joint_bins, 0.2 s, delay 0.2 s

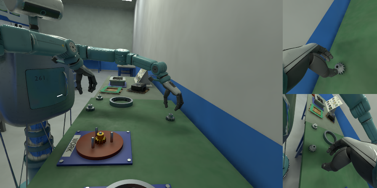R joints 105 20 -93 124 78 -52 30, 317 66 1026, 0 0 -100, 15 99 0, 40, tips 15 19 125, 24 74 125, 7 74 125. L joints 96 30 -101 49 88 -45 15, 713 277 958, 0 0 -100, -99 13 0, 40, tips 15 -20 124, 24 -74 126, 7 -74 126. Torso joints 305. Base. Camera 857 -493 1231, -37 89 -27, 91 41 7

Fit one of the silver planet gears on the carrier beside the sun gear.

116 106 121 111 127 135 108 107 128 128 128 128 128 128 128 128 128 126 127 128 126 128 129 128 105 128 128 128 128 128 128 128 128 128 128 128 128 128
